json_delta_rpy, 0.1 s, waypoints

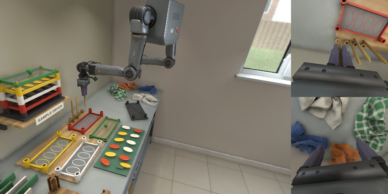R 340 -260 983, 0 0 -100, 57 82 0, 94. L 413 348 982, 0 0 -100, -28 96 0, 12. Base. Camera -495 1159 1546, 39 -81 -43, -87 -48 11

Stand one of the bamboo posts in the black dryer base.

{"right": {"position": {"x": -1.0, "y": 0.4, "z": 0.1}}, "left": {"position": {"x": -57.1, "y": -103.8, "z": 4.1}, "rotation": {"roll": -0.2, "pitch": 0.2, "yaw": 8.2}, "grip": 0.00}, "base": {"forward": -0.2, "left": 0.2, "turn_left": 0.0}}
